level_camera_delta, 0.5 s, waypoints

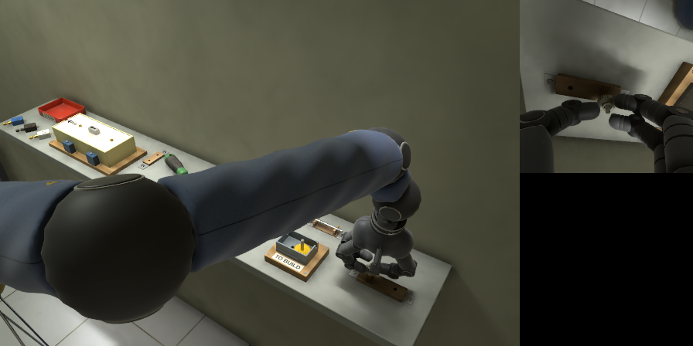R 208 719 618, 2 96 27, -91 -10 41, 14, tips 0 -20 159, 15 19 161, -15 15 159. Base. Camera 758, -2 60 80, 100 4 0

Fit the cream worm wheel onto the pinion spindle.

R500511500500500500486t500502498i500495498m500500500 B500500500
